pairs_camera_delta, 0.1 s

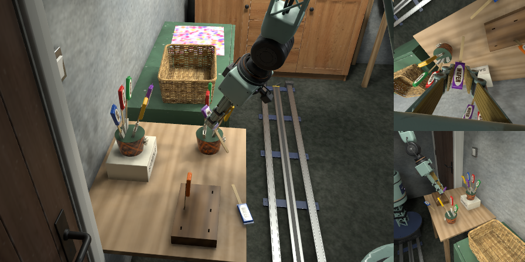R 58 -41 1159, -36 47 81, -61 54 -59, 31. Base. Camera 1687, 1 -80 -61

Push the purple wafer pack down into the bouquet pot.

position x=+4 y=-35 z=+6 rotation rx=+4.5 ry=-7.4 rz=+5.7 grip=-1 | base forward=+0 left=+0 turn_left=+0.0
